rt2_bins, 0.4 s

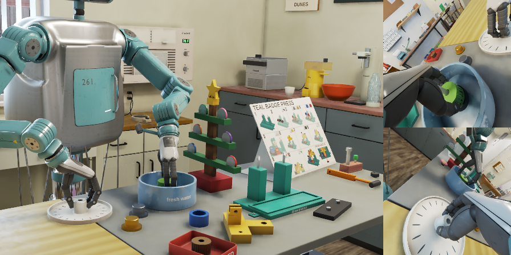R 365 -317 28, 0 0 -100, 57 82 0, 27, tips 16 24 124, 21 66 125, 4 67 125. L 503 -104 57, 2 1 -100, -70 71 -1, 50, tips 15 -14 124, 21 -79 126, 4 -78 125. Base. Camera 1276 -1241 488, -51 84 -19, 85 53 3

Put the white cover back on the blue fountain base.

0 128 128 171 128 128 128 224 128 128 128 128 128 128 128 128 128 128 128 129 128 128 128 107 128 135 128 128 122 128 128 123 129 128 128 128
